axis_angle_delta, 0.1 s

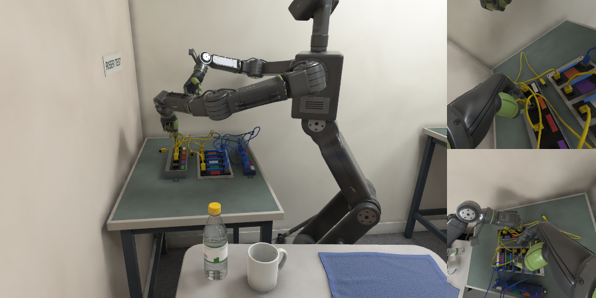R 557 -4 291, -52 66 -54, 82 20 -54, 28, tips 15 26 124, 24 68 126, 6 69 126, -10 40 66, -21 39 59. L 613 105 116, -11 -3 -99, -41 91 2, 1, tips 15 -35 125, 16 -56 126, 7 -45 63, -10 -42 56, -22 -42 51. Base. Camera 13 1293 553, 28 -89 -35, -95 -30 -1

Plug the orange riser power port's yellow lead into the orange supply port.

right position: 0.0 0.0 0.0; thumb: 0.0 0.0 0.0; index: 0.0 0.1 0.0; middle: 0.0 0.0 0.0; ring: 0.0 0.0 0.0; little: -0.1 0.0 -0.1
left position: 0.1 -0.1 -1.0; rotation: -0.81 0.49 0.31 0.8; gripper: 0.0; thumb: 0.1 -1.5 -0.4; index: 0.2 1.4 -0.5; middle: 0.0 0.0 0.0; ring: 0.0 0.0 0.1; little: 0.1 0.1 0.1
